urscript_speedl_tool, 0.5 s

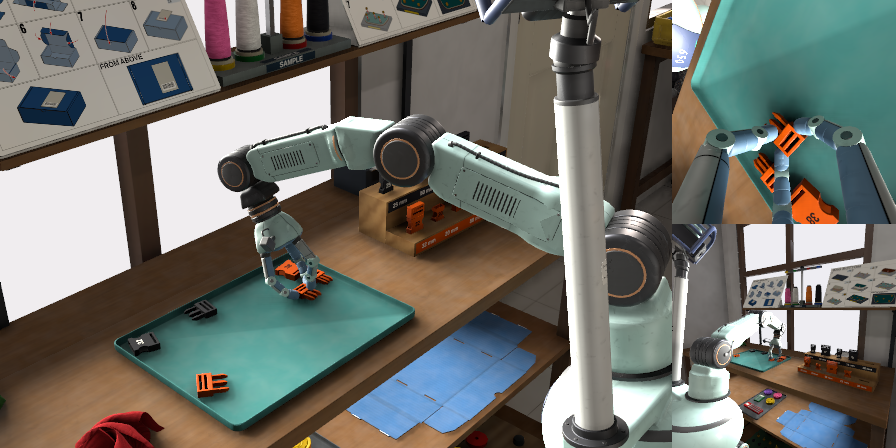R -67 856 1400, 44 86 -28, -72 52 47, 27, tips 0 -17 143, 22 8 145, -22 9 146. Base. Camera 879, 0 46 89, 100 1 0

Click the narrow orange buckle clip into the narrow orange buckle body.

speedl(in_tool([-0.045, -0.045, -0.046, -0.12, -0.03, 0.07]), a=5)
rq_move(233)
set_thumb([0.000, 0.000, 0.000])
set_index([0.000, 0.000, 0.000])
set_middle([0.000, 0.000, 0.000])
set_base([0.000, 0.000, 0.000])
